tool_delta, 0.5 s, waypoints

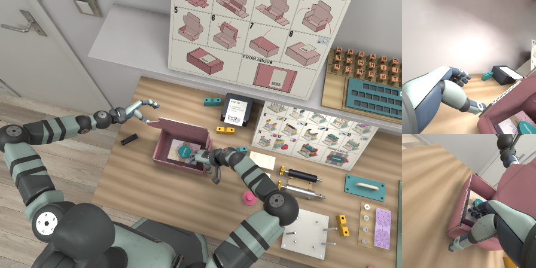R -18 1157 294, -9 98 -17, -85 1 52, 77, tips 13 -6 105, 18 85 105, 4 83 105, -10 85 102. L -208 1066 487, 84 50 -21, -25 1 -97, 63, tips 12 -3 105, 18 -78 105, 3 -79 106, -10 -78 102. Base. Camera 1980, -1 94 35, 100 1 0

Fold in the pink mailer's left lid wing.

R499497515506502502503t500500500i500500500m494516499r500501500 L528528535499500500504t501505499i500500500m500499500r500500500 B500500500
